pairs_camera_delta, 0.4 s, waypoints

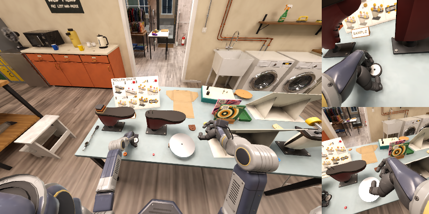R 189 113 509, -54 28 80, 58 -57 59, 17, tips 17 24 107, 17 70 107, 6 43 75, -10 40 66, -22 39 60. L -187 253 806, 35 59 73, 33 65 -69, 30, tips 16 -16 107, 16 -78 107, 6 -43 74, -10 -40 66, -21 -39 60. Base. Camera 737, 0 -73 -69

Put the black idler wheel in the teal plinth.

R: position x=+0 y=+0 z=+0 grip=-1 thumb thumb_x=+0 thumb_y=+0 thumb_z=+0 index index_x=-1 index_y=+0 index_z=+0 middle middle_x=+0 middle_y=+0 middle_z=+0 ring ring_x=+0 ring_y=+0 ring_z=+1 little little_x=+0 little_y=+0 little_z=+0 | L: position x=+0 y=+5 z=+4 rotation rx=+0.1 ry=-0.1 rz=+0.0 grip=+1 thumb thumb_x=+0 thumb_y=+0 thumb_z=+0 index index_x=+0 index_y=+0 index_z=+0 middle middle_x=+0 middle_y=-1 middle_z=+0 ring ring_x=+0 ring_y=+0 ring_z=+0 little little_x=+0 little_y=+0 little_z=+0 | base forward=+0 left=+0 turn_left=+0.0
